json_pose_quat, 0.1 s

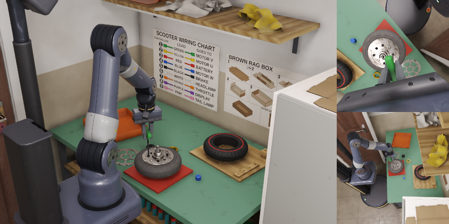R 391 130 185, 1 0 -100, -89 45 0, 15. Base. Camera -595 -1011 1060, 62 64 -45, 72 -70 -1
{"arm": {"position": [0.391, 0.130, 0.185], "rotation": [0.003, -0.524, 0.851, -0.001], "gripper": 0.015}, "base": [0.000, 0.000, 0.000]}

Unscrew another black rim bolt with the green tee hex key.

{"arm": {"position": [0.390, 0.130, 0.180], "rotation": [0.002, -0.514, 0.858, -0.001], "gripper": 0.000}}
